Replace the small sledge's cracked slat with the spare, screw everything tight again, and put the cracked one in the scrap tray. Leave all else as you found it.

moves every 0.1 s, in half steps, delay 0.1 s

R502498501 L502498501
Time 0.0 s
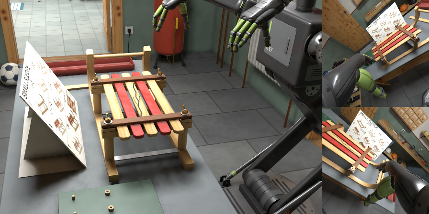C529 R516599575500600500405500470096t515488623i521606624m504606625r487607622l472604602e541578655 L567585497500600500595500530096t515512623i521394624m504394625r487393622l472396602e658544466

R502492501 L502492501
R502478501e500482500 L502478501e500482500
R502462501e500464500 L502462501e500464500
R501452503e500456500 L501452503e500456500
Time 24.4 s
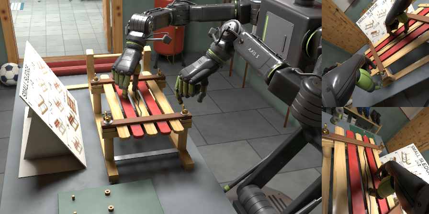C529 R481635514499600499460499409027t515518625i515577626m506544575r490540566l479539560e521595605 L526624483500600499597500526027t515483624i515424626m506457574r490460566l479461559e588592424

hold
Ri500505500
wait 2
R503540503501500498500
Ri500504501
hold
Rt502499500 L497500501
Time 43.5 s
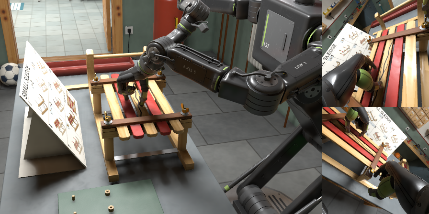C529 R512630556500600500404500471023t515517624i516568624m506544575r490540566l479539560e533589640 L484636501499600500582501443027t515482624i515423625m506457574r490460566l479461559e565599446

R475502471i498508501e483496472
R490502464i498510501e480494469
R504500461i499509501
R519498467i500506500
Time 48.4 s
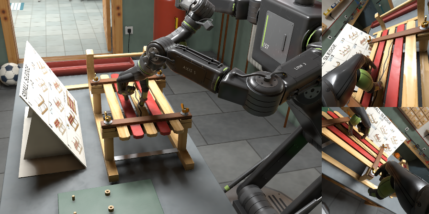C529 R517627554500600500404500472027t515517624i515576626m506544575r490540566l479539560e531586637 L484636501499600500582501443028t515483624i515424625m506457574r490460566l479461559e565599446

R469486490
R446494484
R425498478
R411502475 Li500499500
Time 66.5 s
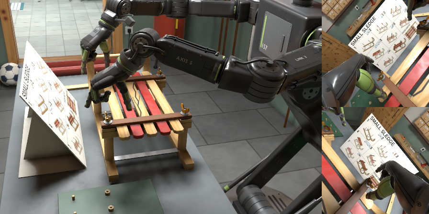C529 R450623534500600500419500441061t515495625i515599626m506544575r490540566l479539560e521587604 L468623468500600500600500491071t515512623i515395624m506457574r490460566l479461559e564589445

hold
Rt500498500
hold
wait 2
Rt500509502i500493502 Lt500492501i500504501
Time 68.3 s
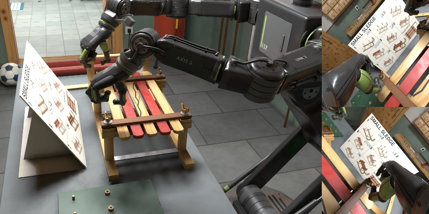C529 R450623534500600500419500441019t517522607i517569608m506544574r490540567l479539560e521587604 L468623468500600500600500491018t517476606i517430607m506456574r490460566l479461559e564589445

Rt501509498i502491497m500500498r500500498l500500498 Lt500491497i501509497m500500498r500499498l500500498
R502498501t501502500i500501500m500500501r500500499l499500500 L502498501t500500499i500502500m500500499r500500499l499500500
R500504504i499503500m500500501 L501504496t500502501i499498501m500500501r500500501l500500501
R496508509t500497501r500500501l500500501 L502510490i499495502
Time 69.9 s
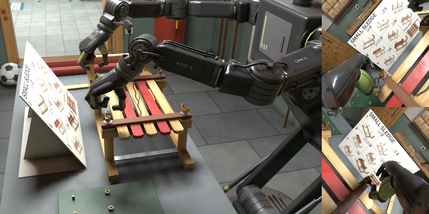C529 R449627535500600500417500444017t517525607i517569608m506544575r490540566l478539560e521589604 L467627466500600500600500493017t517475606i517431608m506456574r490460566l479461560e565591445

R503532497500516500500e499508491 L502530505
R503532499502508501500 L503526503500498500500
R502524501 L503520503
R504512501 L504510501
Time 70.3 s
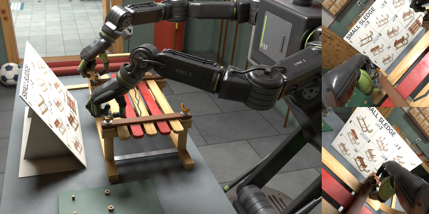C529 R449634534500600500411500454017t517525607i517569608m506544575r490540566l478539560e521590603 L467634467500600500600500497017t517475606i517431608m506456574r490460566l479461560e565594445

hold
hold
hold
Rt500505500i500495500 Lt501495500i501505500
hold
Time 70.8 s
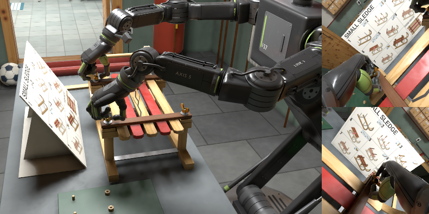C529 R449636534500600500411500454017t517525607i517569608m506544575r490540566l478539560e521591604 L467636467500600500600500497017t517475606i517431608m506456574r490460566l479461560e565595445

R502498501i501494500 Li501505500
Ri501494500 Li500505500
Rt500501500i501494500 Lt500499500i500505500
Rt500497500i501494500 Lt500498500i501505500
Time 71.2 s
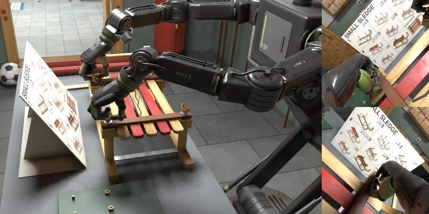C529 R449636534500600500411500454008t517529607i518562608m506544575r490540566l478539560e521591603 L467636467500600500600500497008t518470606i518438608m506456574r490460566l479461560e565595445

Ri501494500 Lt500497500i501505500
Ri500494500 Lt500496500i501505500
Rt500501499i500499499 Lt500500499i500501499
Rt500504499i500498498m500500499r500500499l500500499 Lt500498498i500503497m500500498r500500498l500500498
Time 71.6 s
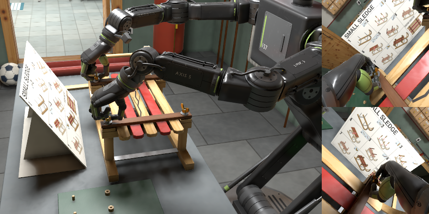C529 R449636534500600500411500454008t517527607i519556609m506544575r490540566l478539560e521591603 L467636467500600500600500497004t518468607i519442609m506457574r490460566l479461560e565595445

Rt501506498i501496496m500500497r500500497l501500497 Lt501495497i501505496m500500497r500500497
Rt501506498i501494497 Lm500500497r500500497l501500497
R502496501m500500497r500500497l501501497 L502496501t500494497i501507497m500500497r500500497
R502492501t500504498i502493497m500500497r500500497l501501497 L502494501m500500497r500500497l501499497
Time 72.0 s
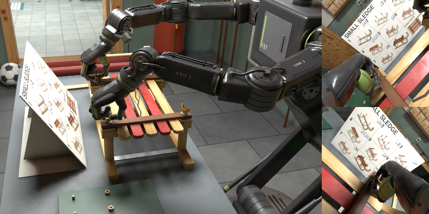C529 R449636534500600501411501454003t518532606i519556608m507544572r490540563l479539557e521591603 L467636467500600500600500497004t518467606i519441608m506456571r490460563l479461557e565595445

R502490501m500500497r500500497 L502490501m500500497r500500497
R502486501m500500497r500500497l500500498 L502486501m500500497r500500497l500500498
R502484501 L502484501m500500497r500500497l500500498
R502482501m500500497r500501497l500500498 L504484501
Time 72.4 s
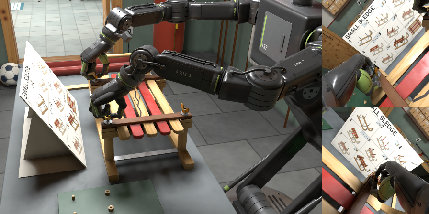C529 R449634534500600501411501454003t518532606i520557609m507544568r490540560l479540554e521591603 L467634467500600500600500497003t518467606i518441608m506456568r490460560l479460554e565594445

R504480500 L504480501t501495497m500500497r500499498l500499498
R505474498i500492495m500500497l500501498 L504476500
R511476487 L508478497
R521486472500496500500m500501498r499501499l500501499 L516486491500502500500m500499498r499499499l500499499
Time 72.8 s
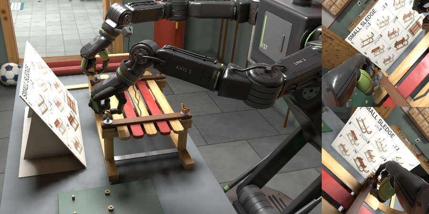C529 R449630534500600500411501454003t518533606i520557609m507544565r490541557l479540552e521589603 L467630467500600500600500497003t518467606i518441608m507456564r491459558l479459552e565593445

R533496453500492500500 L525494484500504500500e517496479
R543502437500488500500 L535502477500504500500
R550506431500488500500m500500499r500502499l500501500 L540506474500504500500t500495497r500499499
R550506431500488500500 L540514474500504500500
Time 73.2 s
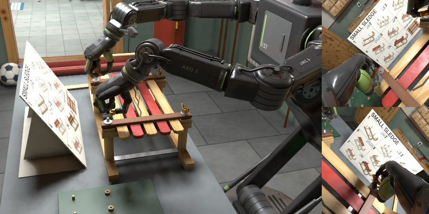C529 R455629524500600500414500449003t518533606i519557609m507545563r490541557l478541551e521588599 L472629464500600500600500495004t518467606i518441608m507455562r490458557l478458551e569592440

R542508441499490502500 L533518480500504500500
R533516453497490501500e500504472 L522526487
R525526469e501508481 L512530496
R513534488500498500500 L506528500
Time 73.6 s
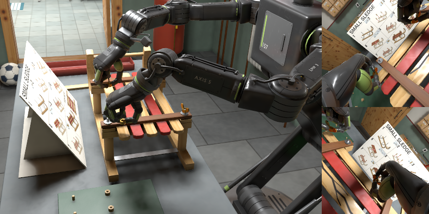C529 R465632511500600500418500442003t518533606i519557609m507545563r490543556l478542551e521589593 L479634459500600500600500492004t518467606i518441608m507455562r490458556l478458551e575595434

R505534498 L501522503500502500500
R502528501 L501518503
R502516501 L501508503
L501500503
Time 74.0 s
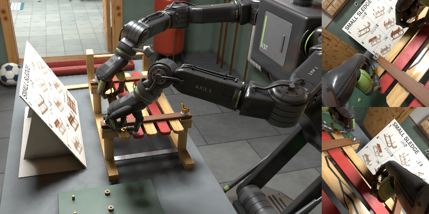C529 R466639508500600500419500441003t518533606i519557609m507545563r490543556l478542551e521593592 L479640459500600500600500492004t518467606i518441608m507455562r490458556l478458551e576598434

hold
hold
hold
hold
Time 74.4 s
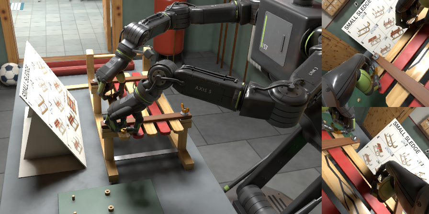C529 R466640508500600500419500441003t518533606i519557608m507545563r490543556l478542551e521593592 L479640459500600500600500492004t518467606i518441608m507455562r490458556l478458551e576599434

L503498503
L502498505
L501498503
hold
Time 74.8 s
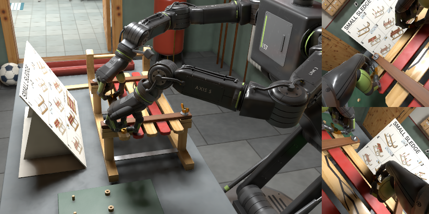C529 R466640508500600500419500441003t518533606i519557608m507545563r490543556l478542551e521593592 L479640459500600500600500492004t518467606i518441608m507455562r490458556l478458551e576599434

hold
L501500503
L501502503
hold
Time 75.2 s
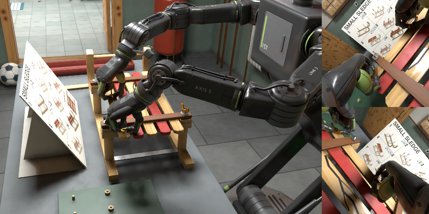C529 R466640508500600500419500441003t518533606i519557608m507545563r490543556l478542551e521593592 L479640459500600500600500492004t518467606i518441608m507455562r490458556l478458551e576599434

hold
Rt499501499i500496498 Lt500497499i501504499
Rt500501500i500499500 Lt500500501i500501500
Rt500498500i500502500 Lt500502500i500498500
Rt500495501i500504500 Lt500505501i499496500
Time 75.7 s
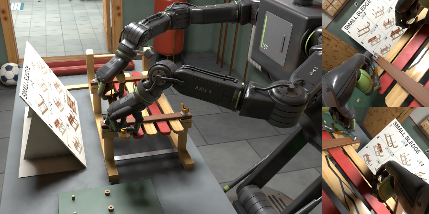C529 R466640508500600500419500441004t518532607i519557608m507545563r490543556l478542551e521593592 L479640459500600500600500492005t518468607i518441608m507455562r490458556l478458551e576599434

Rt499491500i499512499m500499503r500499502l500499501 Lt499509500i498489499m500501503r500501502l500501501
R501500503t499490501i498514500m500499507r500500504l501498505 Lt499510501i498488500m500501507r500503503l500502504
Rt499491501i498512500m500498507r500499504l500499503 Lt499509501i499490500m500502507r500501506l500501503
Rt499494499m500500506r500497504l501498504 Lt499506499i499494500m500500506r500500504l501501505
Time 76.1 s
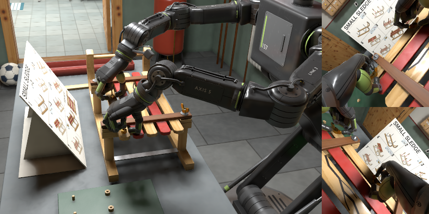C529 R466640508500600500419500441016t517524607i518568607m507544566r490542558l478541553e521593592 L479641459500600500600500492016t517475607i517432607m507456566r490459558l478460553e576599434

R503486503i500499500m500500505r500498504l501498503 L504488501t500504499i500501500m500500505r500500503
R503462503i500496500r500499505l501499503 L504466501t500502500i500503500r500500502l501501504e496482500
R504440506t500504500 L505444504t500497500i500504500r500500502l500500502e494470500
R510434512t501506500l500500502 L511434506t500495500i500502500r500500502l500500502
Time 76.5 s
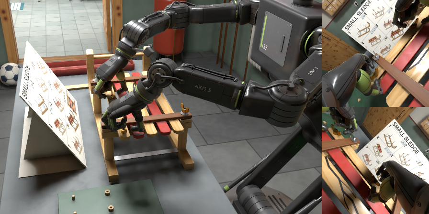C529 R466637508500600500419500441023t516519606i517571607m507543573r490540564l479539557e521592592 L479638459500600500600500492023t517481606i517429607m507457573r490460563l479461558e576597434

R524446526r500500501 L523444513m500500501r500500502
R542466546m500500501l500500501 L539460521r500500502
R555484564 L560478529
R564494574 L577490540
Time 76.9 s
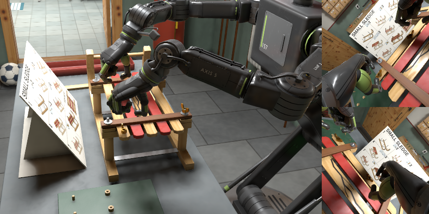C529 R471626514499600500419500441017t517524606i517569607m507543574r490540566l479539559e521587600 L484627461500600500600500492017t516476606i517431607m506457574r490460566l479461560e578592431

R571498578e516498594 L586498543
R574500582 L588500544e540498473
R571500578 L586500543
R568500575 L581500539
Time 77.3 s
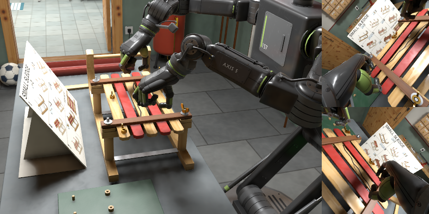C529 R486626531499600500419499441016t517525606i517569607m507543574r490540566l479539559e524587620 L502626470499600500600501492017t516476606i517431607m506457574r490460566l479461560e588592424

R562500568 L570500535
R553502559 L561500530
R542500546 L548500525
R532500534 L536500518
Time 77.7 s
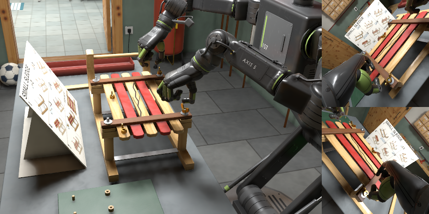C529 R499626546499600500419500441016t517525606i517569607m507543574r490540566l479539559e531588637 L517626478499600500600501492017t516476606i517431607m506457574r490460566l479461560e594593421

R519500522 L524500511499500497500
R509498510 L511500504
L504498501500500500500
L502498501
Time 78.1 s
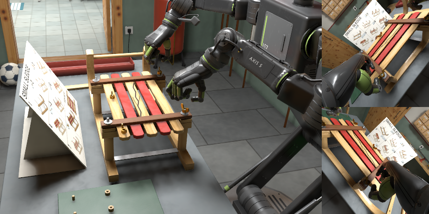C529 R503626551500600500419500441016t517525606i517569607m507543574r490540566l479539559e534588642 L523626481500600499600500492017t516476606i517431607m506457574r490460566l479461560e595593421

hold
hold
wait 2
R506512496 L502510507500496500500
R510524491 L502524511500492500500
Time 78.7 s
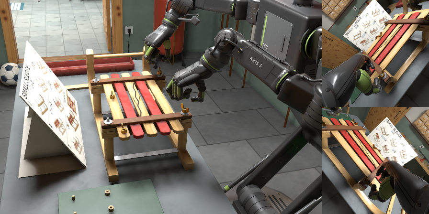C529 R503626551500600500419500441016t517525606i517569607m507543574r490540566l479539559e534588642 L523626481500600500600500492017t516476606i517431607m506457574r490460566l479461560e595593421

R509530493500498500500 L503532510500492500500
R505532498 L502530505
R504528500 L503526503
R504520501 L504520501e502504501
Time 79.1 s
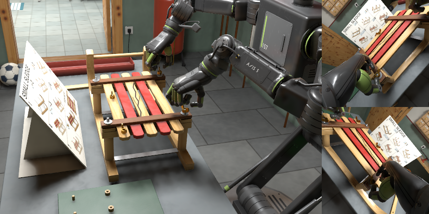C529 R505633550500600500420501441016t517525606i517569607m507543574r490540566l479539559e533591641 L523633483500600500600500497017t516476606i517431607m506457574r490460566l479461560e594596421

R502510501
R502502501 L502500501
hold
hold
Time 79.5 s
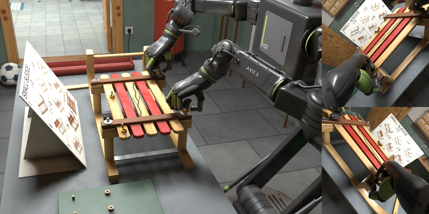C529 R505636550500600500420501441016t517525606i517569607m507543574r490540566l479539559e534593641 L523636483500600500600500497017t516476606i517431607m506457574r490460566l479461560e594596421

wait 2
Rt500504500i501495500 Lt501496500i501505500
hold
Ri501495500 Li501505500
Rt500502500i500495500 Lt500498500i500505500
Rt500502500i500495500 Lt500498500i500505500
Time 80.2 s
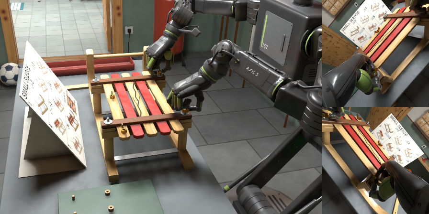C529 R505636550500600500420500441010t517528606i518564608m507543574r490540566l479539559e534592641 L523636483500600500600500497010t517472606i518436608m506457574r490460566l479461560e594596421

Rt500502500i500495500 Lt500497500i500505500
Rt500503500i501495500 Lt500497500i500505500
Rt500504500i501495500 Lt500496500i500502500
Rt500500499i500499500 Li500499500
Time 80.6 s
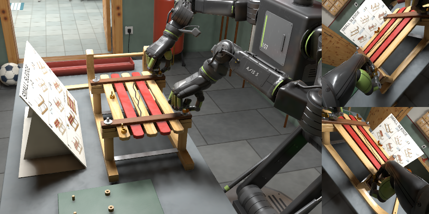C529 R505636550500600500420500441005t517531606i518558608m507543574r490540566l479539559e534592641 L523636483500600500600500497005t517468606i518441608m507457574r490460566l479461560e594596421

Rt500502499i500498498m500500498r500500499l500500499 Lt500500499i500502499
Rt501505498i501496497m500500497r500500497l501500497 Lt501498498i501505497m500500498r500500498l500500498
Rt501505498i501495497m500500497 Lt501496498i502508497m500500497r500500497
R502496501t501506498i501493497m500500497r500500497l501501497 Li501507497m500500497r500500497l501500497
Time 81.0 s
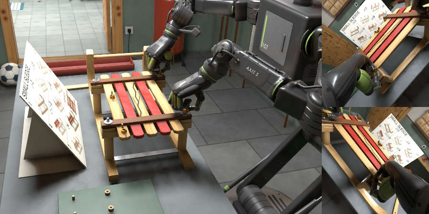C529 R505636550500600500420501441003t518532606i519558608m507543572r490540564l479539557e534592641 L523636483500600500600500497004t518467606i518441608m507457573r490460565l479461559e594596421

R503494499m500500497r500500497l501501497 L502494501m500500497r500500497
R502490501m500500497 L502492501t500498499i500505498m500500497r500500497l501499497
R502488501t500506497m500500497r500500497l500500498 L502488501t500499499i501504498m500500497r500500497
R502486501 L503484499m500500497r500499498l500500498
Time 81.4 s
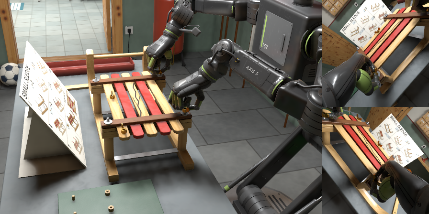C529 R505635550500600500420500441003t518532607i518558608m507543569r490540561l479540554e534592641 L523635483500600500600500497003t518467606i518442608m507457570r490460562l479460556e594596421

R503484499m500500497r500501497l500500498 L502482501m500499498l500499499
R500478500 L500480500
R497474501m500500497l500501499e498482499 L497474501
R487476499m500501498r499501499l500501499 L483476506
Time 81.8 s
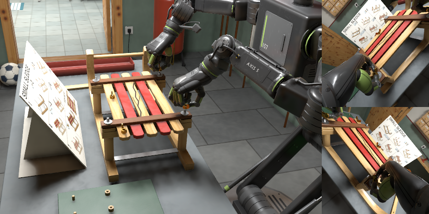C529 R505631550500600500420500441003t518533607i518558608m507543565r490541558l479540552e533591641 L523632483500600500600500497004t518467606i518442608m507456567r490459560l479459554e593595421

R468484499 L463486512
R447494499 L442494518500502500500
R428502498m500501499r500501499l500501499 L422500526
R418504497 L412504529500502500500
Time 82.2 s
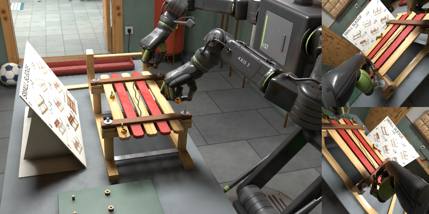C529 R496628549500600500420501441003t518533607i518558608m507544563r490542557l478541551e531589638 L512628486500600500600500496004t518467606i518442608m507456567r490459560l479459554e583594428

R413504497 L410504530t500498498i501505497r499499499e438500551
R413504499 L410502530499504502500t500497498i501506497m500500499r499499498l500500499e441492553
R415504498 L410502528t500496498m500499497l500500498
R418502497e481500459 L413502527501502503500i501507497m500500497r500499498
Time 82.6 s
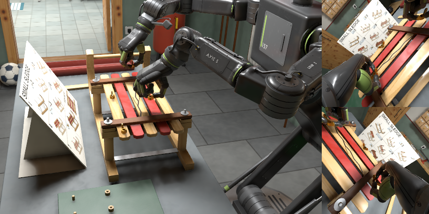C529 R475630548501600500420501441004t518533607i518558608m507545563r490542556l478542551e528590631 L491630492501600499600499494004t518467606i519442608m507456566r490458558l479459553e569593440

R424502497e482498457 L415502526501502503500t500495497i501507496m500500498r500499498l500499498
R435506497e485500460 L425504523m500500499
R449514498 L439510520499502502500r500499499
R467522498 L459520512
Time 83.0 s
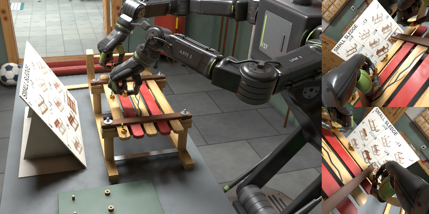C529 R459632547501600500420501441004t518533607i518558608m507545563r490542556l478542551e524590622 L473631497501600500600499492004t518467607i518442609m507455563r490457556l478458551e559593454

R484532498 L481532506
R496534499 L494536500t500496498
R503526499 L501530498t500498498i501505497
R504514500 L503518499501500503500t500499499i501504498m500500501r500501501l501501501
